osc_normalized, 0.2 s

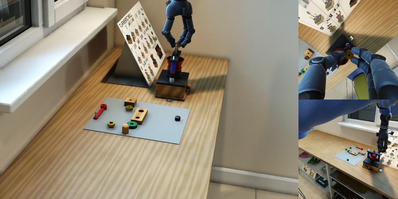R 771 -327 206, -3 -3 -100, -66 -75 4, 15, tips 0 -20 176, 15 18 178, -15 18 177. Base. Camera 261 1483 814, 29 -86 -42, -94 -35 6

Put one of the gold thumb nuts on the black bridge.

[-0.001, 0.003, -0.038, 0.000, 0.000, 0.000, 0.99, 0.000, 0.000, 0.000, 0.000, 0.000, 0.000, 0.000, 0.000, 0.000, 0.000, 0.000, 0.000]
